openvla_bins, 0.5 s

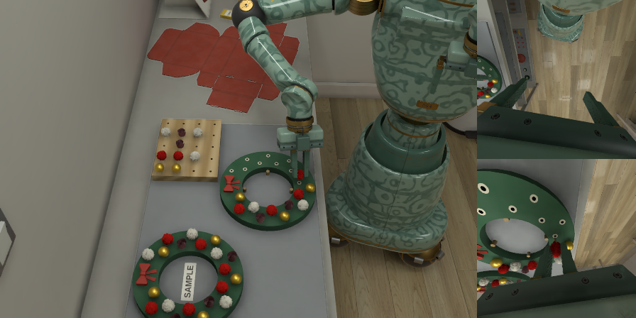R 162 34 1362, 5 92 38, 99 -9 8, 17. L 520 -156 1217, 0 67 74, 96 21 -19, 110. Base. Camera 1105, 0 -67 -74

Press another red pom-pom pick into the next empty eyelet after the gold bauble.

129 143 144 128 128 128 27 128 128 128 128 128 128 255 128 128 128
